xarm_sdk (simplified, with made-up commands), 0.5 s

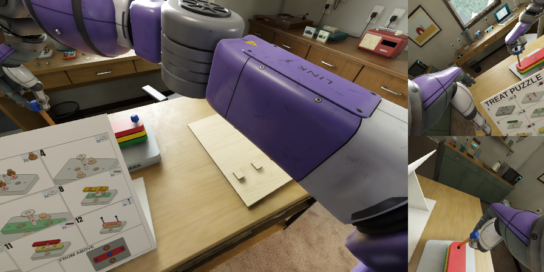R 633 153 217, 0 0 -100, 48 88 0, 8, tips 15 30 124, 15 61 125, 7 45 63, -10 43 56. L 453 398 347, 0 0 -100, -100 0 0, 96, tips 15 12 123, 21 -106 124, 4 -106 125, -13 -107 122. Base. Head -27 45. Camera 179 -37 439, 62 -32 -71, -46 -89 0
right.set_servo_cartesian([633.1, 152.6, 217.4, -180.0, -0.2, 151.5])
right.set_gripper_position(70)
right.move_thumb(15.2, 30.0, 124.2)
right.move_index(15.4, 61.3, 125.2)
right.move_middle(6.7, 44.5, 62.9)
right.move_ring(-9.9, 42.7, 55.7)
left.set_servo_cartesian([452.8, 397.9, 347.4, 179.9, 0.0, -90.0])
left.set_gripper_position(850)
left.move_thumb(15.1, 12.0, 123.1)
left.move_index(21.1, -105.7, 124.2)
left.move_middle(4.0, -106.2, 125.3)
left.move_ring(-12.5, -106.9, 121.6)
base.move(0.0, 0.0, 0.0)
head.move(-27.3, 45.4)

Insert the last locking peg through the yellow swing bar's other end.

right.set_servo_cartesian([633.9, 149.2, 208.1, -180.0, -0.2, 151.5])
right.set_gripper_position(0)
right.move_thumb(16.8, 44.1, 120.1)
right.move_index(17.5, 47.1, 120.3)
right.move_ring(-9.9, 42.7, 55.6)
left.set_servo_cartesian([452.7, 397.8, 347.5, 180.0, 0.0, -90.0])
base.move(0.1, 0.0, 0.0)
